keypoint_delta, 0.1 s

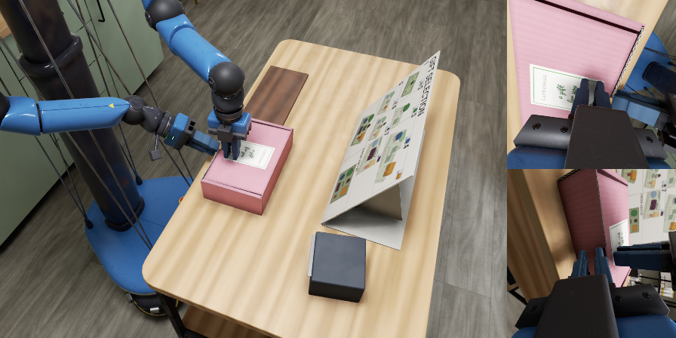R -127 822 750, 85 51 -13, 48 -86 -18, 14. L -73 794 707, -1 100 -7, -96 1 28, 13. Base. Camera 880, -2 77 63, 100 2 0

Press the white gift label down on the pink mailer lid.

R501500499500501501500501500 L517493502494500501502501498 B500500500
